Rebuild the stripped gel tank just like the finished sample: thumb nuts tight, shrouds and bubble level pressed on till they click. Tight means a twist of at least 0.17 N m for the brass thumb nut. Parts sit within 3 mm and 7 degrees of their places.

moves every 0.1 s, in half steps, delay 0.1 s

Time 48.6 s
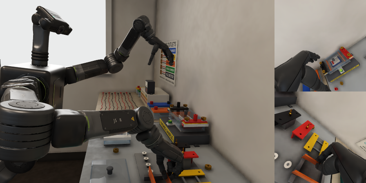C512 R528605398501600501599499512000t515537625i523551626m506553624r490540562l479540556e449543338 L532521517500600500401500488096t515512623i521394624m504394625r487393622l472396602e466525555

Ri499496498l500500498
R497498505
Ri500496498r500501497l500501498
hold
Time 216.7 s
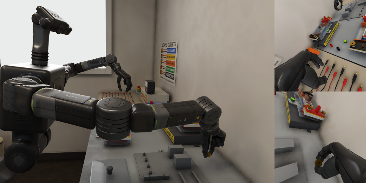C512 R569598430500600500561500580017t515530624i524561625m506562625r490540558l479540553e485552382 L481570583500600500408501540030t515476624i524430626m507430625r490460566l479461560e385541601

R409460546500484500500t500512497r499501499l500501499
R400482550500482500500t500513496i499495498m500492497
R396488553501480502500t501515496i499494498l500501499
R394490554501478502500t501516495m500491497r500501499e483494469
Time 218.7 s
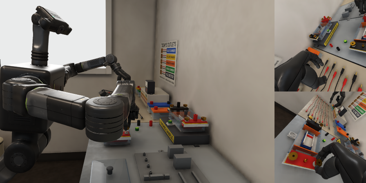C512 R491593473500600500512500599017t515530624i523561625m506562625r490543556l478542551e481549371 L481570583500600500408501540030t515476624i524430626m507430625r490460566l479461560e385541601

R499500498
hold
hold
R499500498
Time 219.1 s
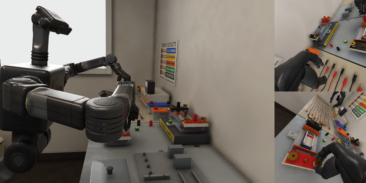C512 R491593473500600500512500599017t515530624i523561625m506562625r490543556l478542551e481549371 L481570583500600500408501540030t515476624i524430626m507430625r490460566l479461560e385541601

R500504500
R500508500
R499512498
R499512498
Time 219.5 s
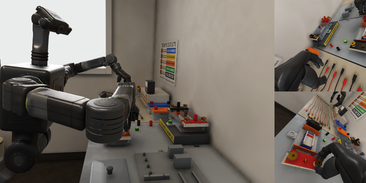C512 R491594473500600500512500599017t515530624i523561625m506562625r490543556l478542551e481550372 L481570583500600500408501540030t515476624i524430626m507430625r490460566l479461560e385541601

R499510498
hold
R499504498499502498500t500513497
Rt501515496i500495498m500492497
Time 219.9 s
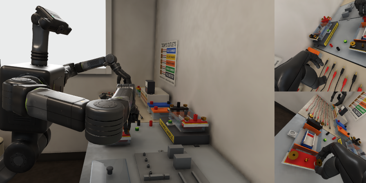C512 R491596473500600500513500599017t515530624i523561625m506562625r490543556l478542551e481551372 L481570583501600500408501540030t515476624i524430626m507430625r490460566l479461560e385541601

R499504498500500500500t501516495
hold
hold
hold
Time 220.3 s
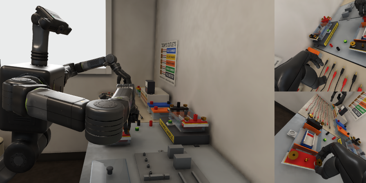C512 R491596473501600500513500599017t515530624i524561625m507562625r490543556l478542551e481551372 L481570583500600500408501540030t515476624i524430626m507430625r490460566l479461560e385541601

Rt500508498i499497499m500496498
Rt499500500i500499500m500499500
Rt500499500i500501500m500501500
Rt500499500i500502500m500502500
Rt500498500i500503500m500503500
Rt500498500i500503500m500503500
Rt500495500i500506500m500506500r500498503l500499501
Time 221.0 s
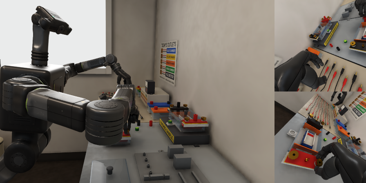C512 R491596473501600500513500599022t515527624i524563625m507565625r490543556l478542551e481551372 L481570583500600500408501539030t515476624i524430626m507430625r490460566l479461560e385541601

Rt500497500r500497504l501498505
Ri500504500r500498506l500499504
Rl500499503
R499490498l500500502
